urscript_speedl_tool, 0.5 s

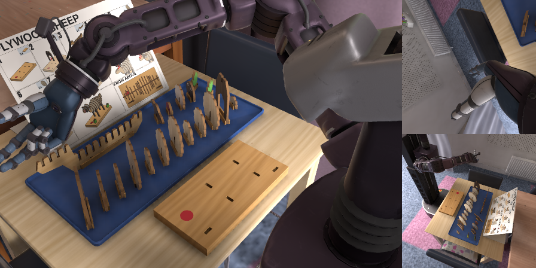R -265 364 412, -50 -4 -87, -33 93 15, 81, tips 13 -11 103, 20 89 104, 5 90 105, -8 34 55, -18 33 50. Base. Camera 712, 0 65 76, 100 0 0

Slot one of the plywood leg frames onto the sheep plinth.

speedl(in_tool([0.165, 0.059, -0.063, 0.52, 1.70, 1.33]), a=5)
rq_move(0)
set_thumb([0.000, 0.000, 0.000])
set_index([0.000, 0.000, 0.000])
set_middle([0.000, 0.000, 0.000])
set_ring([0.000, 0.000, 0.000])
set_little([0.000, 0.000, 0.000])
set_base([0.000, 0.000, 0.000])
